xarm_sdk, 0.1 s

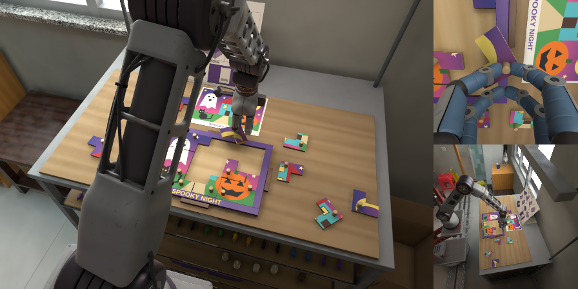R 792 -99 964, 1 0 -100, 100 2 1, 7, tips 18 -11 146, 18 12 146, -18 4 144, -18 -8 144. Base. Camera 156 -192 1677, 60 17 -78, 26 -97 -1
arm.set_servo_cartesian([791.9, -98.7, 964.4, 179.5, 0.1, 91.1])
arm.set_gripper_position(47)
arm.move_thumb(18.4, -10.6, 145.9)
arm.move_index(18.4, 12.4, 145.8)
arm.move_middle(-18.4, 4.3, 144.1)
arm.move_ring(-18.4, -7.5, 144.4)
base.move(0.0, 0.0, 0.0)

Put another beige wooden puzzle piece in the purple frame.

arm.set_servo_cartesian([760.8, -112.5, 964.2, 179.8, 0.0, 63.3])
arm.set_gripper_position(0)
arm.move_thumb(18.4, -1.9, 142.0)
arm.move_index(18.4, 1.1, 141.4)
arm.move_middle(-18.4, -3.4, 140.4)
arm.move_ring(-18.4, -0.6, 141.2)
